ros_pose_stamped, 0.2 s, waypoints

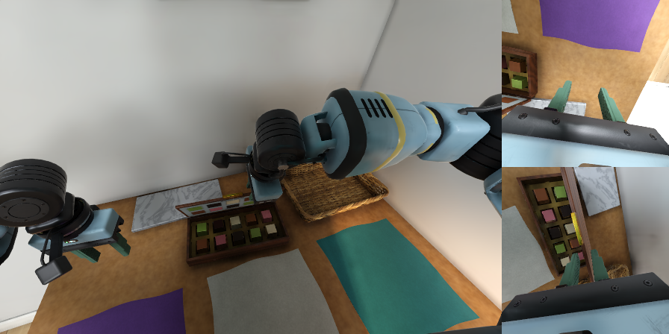R 490 -42 175, 33 15 -93, 93 10 34, 22. L 392 279 123, 1 1 -100, -12 99 0, 51. Base. Head -6 43. Camera 200 -8 528, 73 -7 -68, -10 -99 0
right_pose: {position: {x: 0.4899, y: -0.0417, z: 0.1751}, orientation: {x: 0.649, y: 0.739, z: 0.167, w: 0.073}}
right_gripper: {position: 0.0224}
left_pose: {position: {x: 0.3919, y: 0.2793, z: 0.1233}, orientation: {x: -0.059, y: 0.998, z: 0.003, w: 0.003}}
left_gripper: {position: 0.0510}
base: {forward: 0.0000, left: 0.0000, turn_left: 0.000}
head: {pan: -0.101, tilt: 0.749}

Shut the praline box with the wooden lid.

right_pose: {position: {x: 0.4866, y: -0.0208, z: 0.1741}, orientation: {x: 0.654, y: 0.736, z: 0.148, w: 0.093}}
left_pose: {position: {x: 0.3919, y: 0.2794, z: 0.1232}, orientation: {x: -0.059, y: 0.998, z: 0.002, w: 0.003}}
base: {forward: -0.0002, left: -0.0001, turn_left: 0.000}
head: {pan: -0.103, tilt: 0.748}
